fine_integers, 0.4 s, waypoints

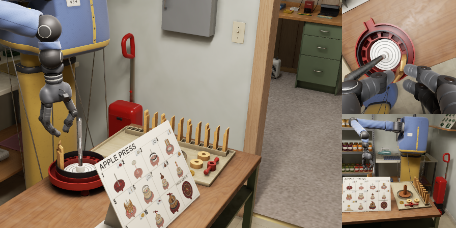R 616 -509 233, 3 8 -100, -26 -96 -8, 14, tips 0 -19 177, 15 18 178, -15 18 178. Camera 1908 -1497 948, -58 72 -37, 77 64 5
61633,-50948,23337,-30332,4105,-253,1445,0,-1931,17671,1517,1752,17778,-1517,1777,17797

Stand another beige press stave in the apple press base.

59061,-44313,30434,-29997,6504,-144,1468,0,-1881,17664,1517,1793,17776,-1517,1740,17798
